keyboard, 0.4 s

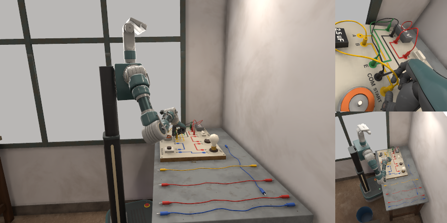R 58 472 1303, -11 99 11, 73 0 68, 10, tips 18 29 106, 18 64 108, 6 44 67, -10 41 60, -22 41 54. Base. Camera 1323, 0 22 98, 100 2 0

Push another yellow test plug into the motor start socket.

> d1 r1 s1 k1 l1 x1 thumb -1 1 0 index -1 -2 0 middle 0 -1 5 ring 0 -2 3 little 0 -1 4
